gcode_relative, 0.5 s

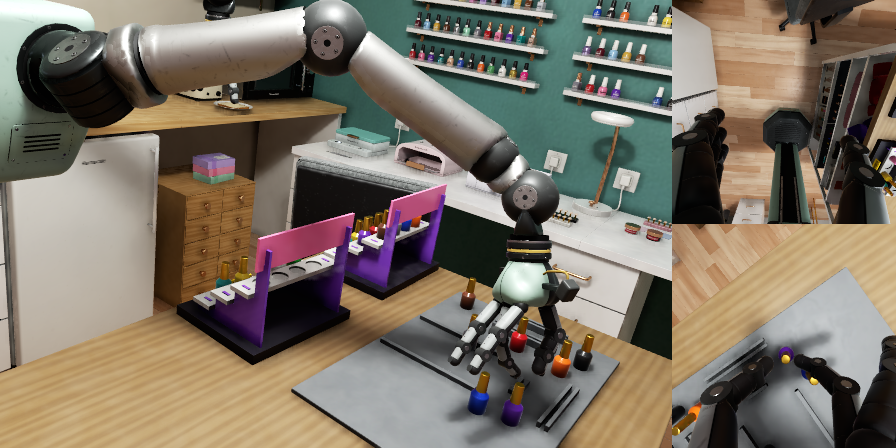R 354 -859 965, -18 -29 -94, -84 54 -1, 22, tips 0 -21 145, 23 102 129, 0 19 147, -23 102 129. L 585 79 1158, 0 0 -100, 0 -100 0, 126, tips 0 76 145, 23 -74 147, 0 -74 147, -23 -74 147. Base. Camera -410 -1034 1397, 77 54 -34, 61 -78 14

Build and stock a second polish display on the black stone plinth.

T1 G91 G1 X-0.1 Y1.6 Z-35.9 A0.0 B0.0 C0.0 S24.1
T1 M100 (thumb) 0.0 -1.1 0.1
T1 M100 (middle) 0.0 0.9 0.1
